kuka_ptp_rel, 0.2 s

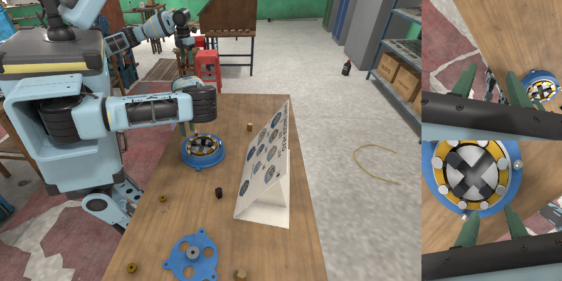R joints 93 6 -106 98 -98 74 154, 346 38 123, 0 0 -100, -87 -50 0, 42. L joints 88 59 -65 95 87 -107 57, 459 378 318, 0 0 -100, 38 -93 0, 50. Torso joints 515. Base. Camera 187 -830 745, 23 75 -62, 94 -34 -6

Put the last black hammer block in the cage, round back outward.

R: PTP_REL {A1 0.01, A2 -0.05, A3 0.00, A4 -0.01, A5 0.00, A6 0.02, A7 0.04}
L: PTP_REL {A1 -0.02, A2 0.06, A3 0.02, A4 0.03, A5 0.02, A6 0.02, A7 -0.03}
SET_base({forward 0.9, left -22.2, turn_left 4.01})
